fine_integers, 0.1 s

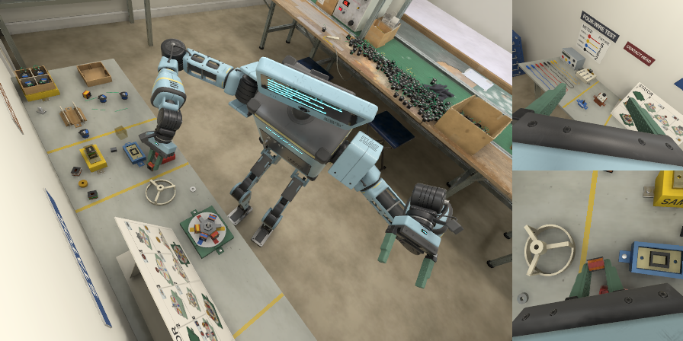R 493 -352 37, 46 3 -89, 8 -100 0, 25. L 426 478 388, 93 17 -32, 25 -94 22, 110. Base. Camera 878 191 968, -57 -20 -79, -59 77 23
49286,-35188,3676,-30353,-1203,-7420,2490,42643,47762,38765,24772,5172,18097,11000,0,0,0

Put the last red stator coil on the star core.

49254,-35189,5791,-30349,-1210,-7427,0,42631,47764,38771,24772,5171,18098,11000,-10,-4,0
